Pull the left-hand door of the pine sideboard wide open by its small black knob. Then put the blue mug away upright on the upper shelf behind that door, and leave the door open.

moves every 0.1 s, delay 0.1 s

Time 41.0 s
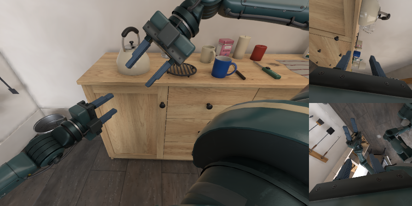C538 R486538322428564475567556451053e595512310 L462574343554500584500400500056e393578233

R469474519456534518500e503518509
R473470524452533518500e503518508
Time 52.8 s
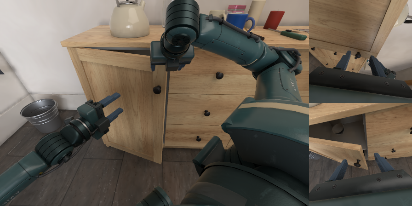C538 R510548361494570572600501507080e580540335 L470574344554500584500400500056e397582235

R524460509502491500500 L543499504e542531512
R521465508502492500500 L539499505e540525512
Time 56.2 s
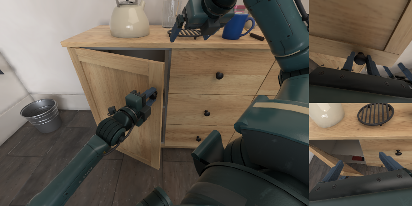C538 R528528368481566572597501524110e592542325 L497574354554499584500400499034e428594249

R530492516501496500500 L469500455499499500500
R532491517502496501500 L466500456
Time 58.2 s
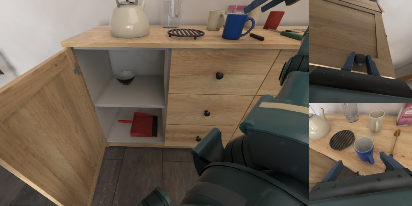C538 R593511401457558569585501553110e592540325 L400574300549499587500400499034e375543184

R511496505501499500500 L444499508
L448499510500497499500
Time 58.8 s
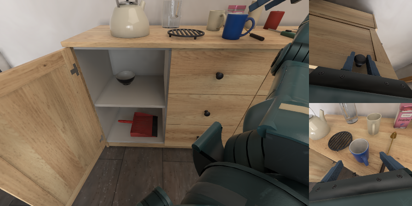C538 R597510403455557569584500554110e586534329 L373574304548500588500400499034e374542193

hold
hold
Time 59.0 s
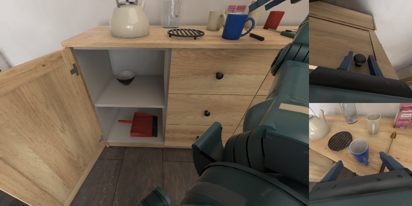C538 R597510403456557569584500554110e586534329 L371574305547500588500400499050e374542195

hold
hold
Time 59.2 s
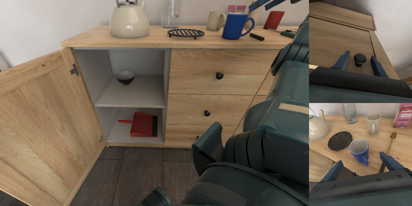C538 R597510403456557569584500554110e587534329 L371574305546500589500400499063e374542194

hold
hold
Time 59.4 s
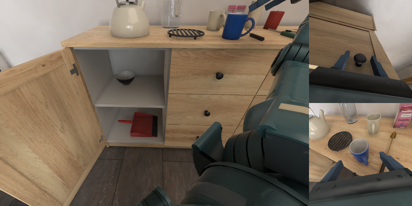C538 R597510403456557569584500554110e587534329 L371574305546500589500400499063e374542194

R494506507 L495500494
R487512514 L490500487
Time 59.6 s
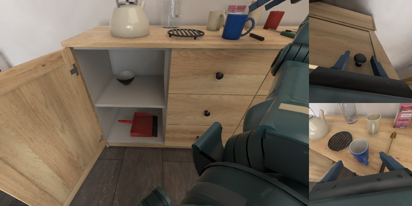C538 R597510403456557569584500554110e587534329 L371574305546500589500400499063e374542194

R481520523 L485500479
R479523527 L482500474
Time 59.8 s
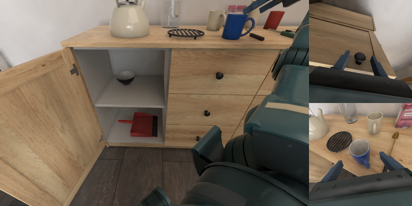C538 R594513407456557569584500554110e588536329 L369574301546500589500400499063e374542193

R481523527 L479500471
R485519522500500500490 L480500472
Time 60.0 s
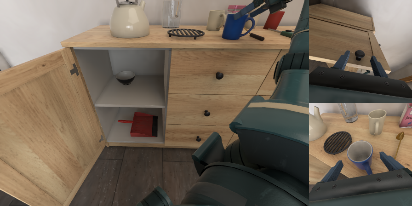C538 R589518413456558569584500554110e589539328 L364574295546500589500400499063e374542189

R488516518 L483500476
R491512514 L488501482
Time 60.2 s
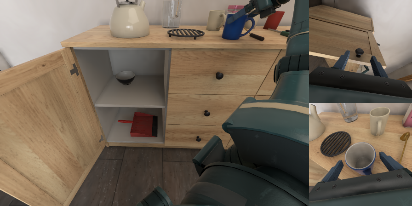C538 R586521417456558569584500554104e589540328 L360574290546500589500400499063e375542186

R495507508 L494500491
L498500497
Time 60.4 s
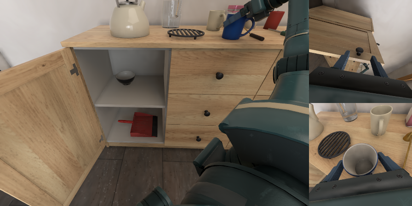C538 R585524420456558569584500554100e589540328 L358574286546500589500400499063e375542185

hold
R500500500500500500460
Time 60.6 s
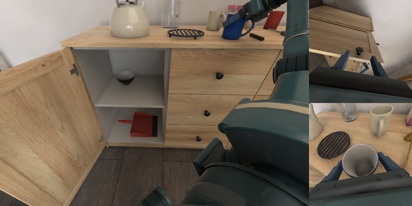C538 R585524420456557569584500554100e589540328 L358574286546500589500400499063e375542184

R500500500500500500460
R500500500500500500460
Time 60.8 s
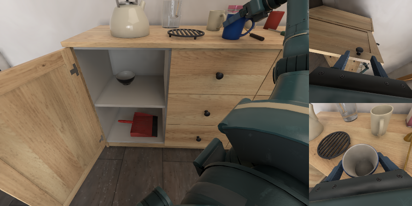C538 R585524420456557569584500554090e589540328 L358574286546500589500400499063e375542184

R500500500500500500460
R500500500500500500460
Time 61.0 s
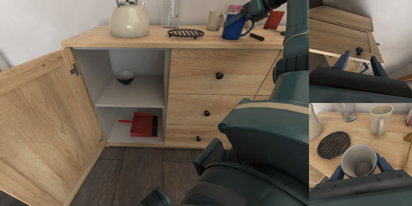C538 R585524420456557569584500554079e589540328 L358574286546500589500400499063e375542184

R500500500500500500490
R500500500500500500490
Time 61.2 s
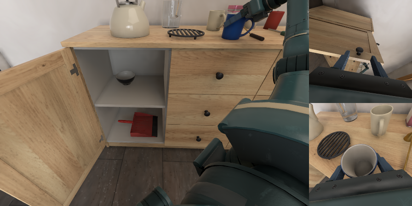C538 R585524420456557569584500554079e589540328 L358574286546500589500400499063e375542184

R500500500500500500490
hold
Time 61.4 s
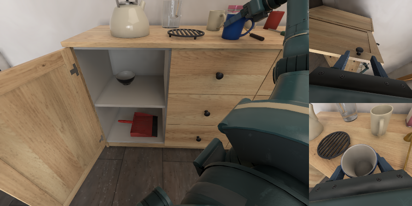C538 R585524420456557569584500554079e589540328 L358574286546500589500400499063e375542184

hold
hold
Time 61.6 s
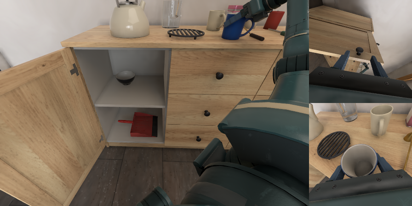C538 R585524420456557569584500554079e589540328 L358574286546500589500400499063e375542184

hold
R500490500
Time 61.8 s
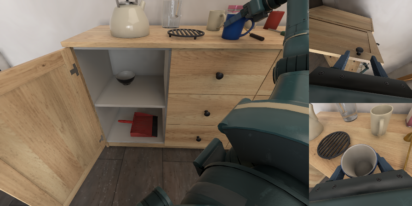C538 R585524420456557569584500554079e589540328 L358574286546500589500400499063e375542184

R497479499
R487469494500501500500
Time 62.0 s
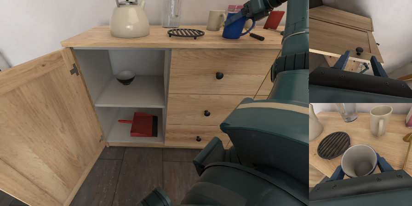C538 R585522420456558569584500554079e588540329 L358574286546500589500400499063e375542184

R478467487500503500500
R467478480501505500500
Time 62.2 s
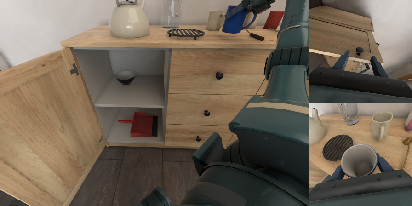C538 R582516418457558569585500553079e584537332 L358574286546500589500400499063e375542184

R458492475501506500500
R453502472500506500500
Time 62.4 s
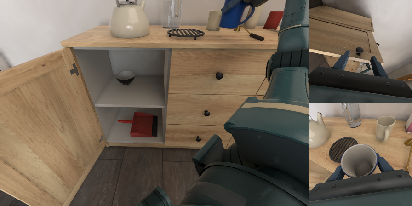C538 R574512414460558571587499549079e585538331 L358574286546500589500400499063e375542184

R450503470500505501500
R450504469500505501500
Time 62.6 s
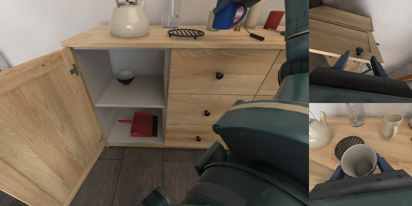C538 R564512408464558573589499545079e592541325 L358574286546500589500400499063e375542184

R450504470500505501500
R450503470500506500500
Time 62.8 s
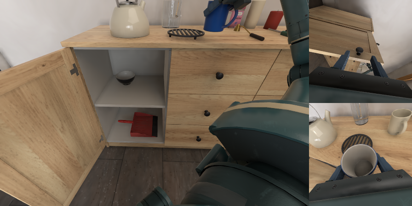C538 R554513402467557575591500541079e595541321 L358574286546500589500400499063e375542184

R451503471500506500500
R451506471500506501500
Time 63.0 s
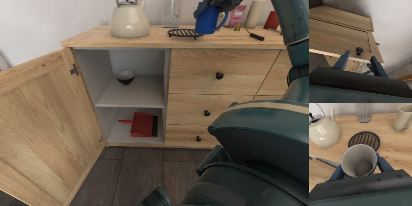C538 R544514396470557576593499537079e595541322 L358574286546500589500400499063e375542184

R450510472500506501500
R451516474500506500500
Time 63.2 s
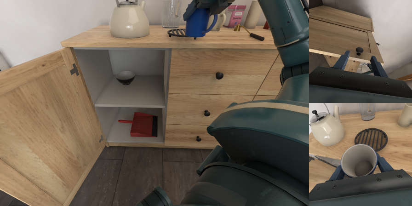C538 R533516390473557578595500532079e593541324 L358574286546500589500400499063e375542184

R453522477500505500500e480501517
R456531481499504500500e485501512
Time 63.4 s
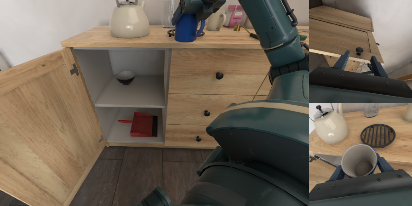C538 R523520385477557579596500528079e588542329 L358574286546500589500400499063e375542184

R460537484500504500500
R464543489500503500500
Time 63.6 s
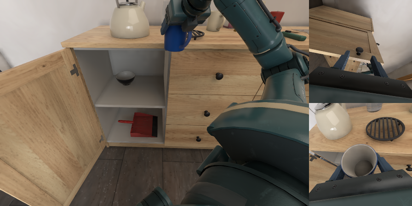C538 R514527382479557579597500525079e585542332 L358574286546500589500400499063e375542184

R469547492500503500500
R473550496499502500500
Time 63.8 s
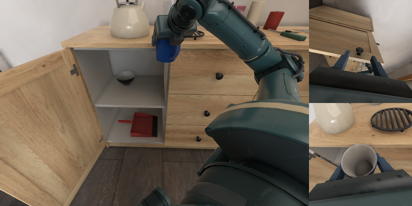C538 R507536380481557580597500523079e582543334 L358574286546500589500400499063e375542184

R476552498
R478554499500501500500
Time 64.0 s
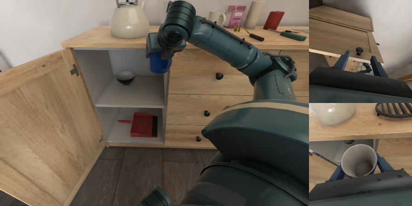C538 R502547379483557580598500521079e580545335 L358574286546500589500400499063e375542184

R479554499500502500500
R478554499e486513508
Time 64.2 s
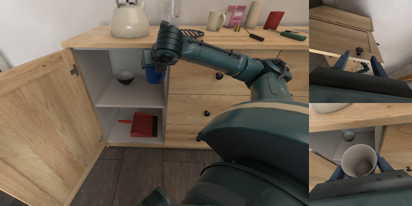C538 R497558379483557580598500520079e579548336 L358574286546500589500400499063e375542184

R479553500500501500500
R479552502500501500500
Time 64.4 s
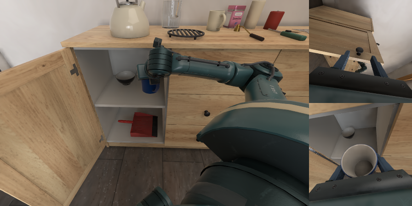C538 R492569379484557580598500519079e575551338 L358574286546500589500400499063e375542184

R479553504
R480551511500501500500
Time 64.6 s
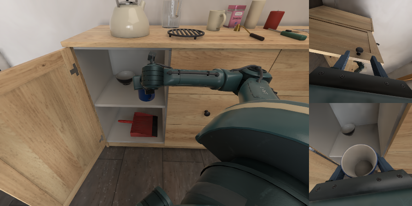C538 R488580380485557580598500518079e572554340 L358574286546500589500400499063e375542184

R481548519
R482541531500501500500
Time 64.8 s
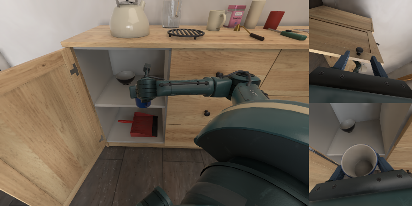C538 R484591383486557581598500517079e567559341 L358574286546500589500400499063e375542184

R484535540e480512504
R488525548e481507504
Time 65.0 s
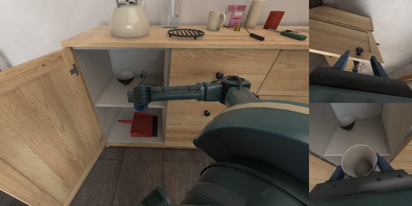C538 R480600390486557581599500517079e563564342 L358574286546500589500400500063e375542184

R492517554e481506504
R494510558500500500500e480504505
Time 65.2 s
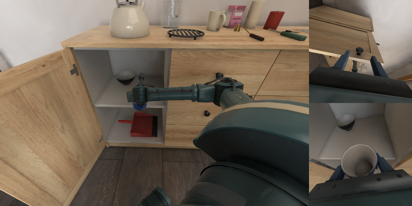C538 R477606400486558581599500517079e559566342 L358574286546500589500400499063e375542184

R495505558e478502505
R496503558e473500506
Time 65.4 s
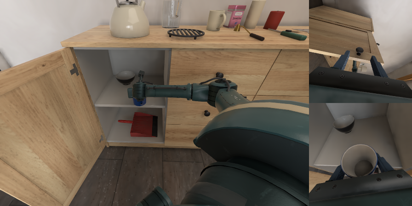C538 R476608412486558581599500517079e555566343 L358574286546500589500400499063e375542184

R496503557
R497505551
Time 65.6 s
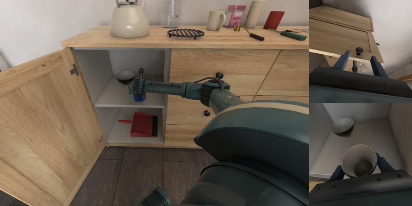C538 R475610424486558580599500517079e550567344 L358574286546500589500400499063e375542184

R497506541
R499510526
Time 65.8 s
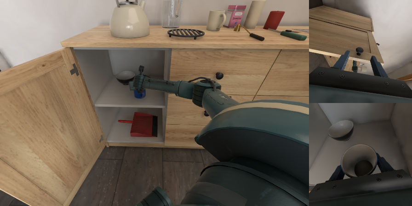C538 R474611434486558580599500517079e543568345 L358574286546500589500400499063e375542184

R500511512
R501508504
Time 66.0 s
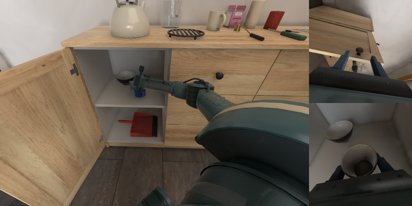C538 R474614438486558580599500517079e537569345 L358574286546500589500400499063e375542184

hold
R500498500
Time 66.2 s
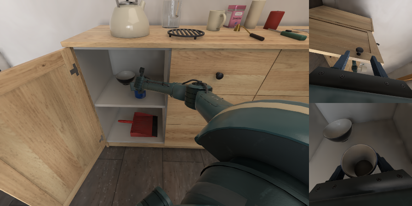C538 R474616439486558581599500517079e536570345 L358574286546500589500400499063e375542184

hold
hold
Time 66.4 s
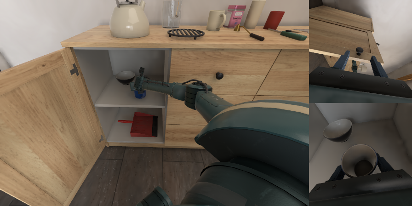C538 R474616439486558581599500517079e536570345 L358574286546500589500400499063e375542184

hold
R500498500
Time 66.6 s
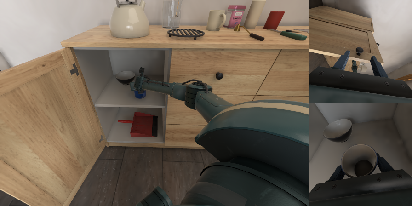C538 R474616439486558581599500517079e536570345 L358574286546500589500400499063e375542184

hold
hold
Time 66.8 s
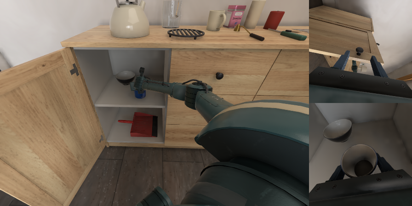C538 R474616439486558581599500517079e536570345 L358574286546500589500400499063e375542184

hold
hold
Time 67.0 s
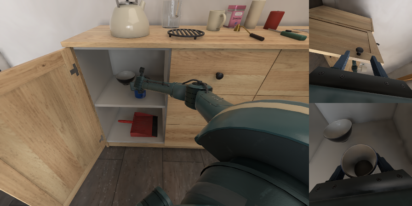C538 R474616439486558581599500517079e536570345 L358574286546500589500400499063e375542184

R500502500
R500504500
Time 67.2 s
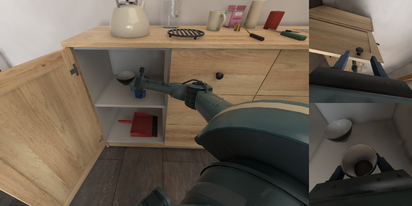C538 R474616439486558581599501517079e536570345 L358574286546500589500400499063e375542184

R499506500
R500505500
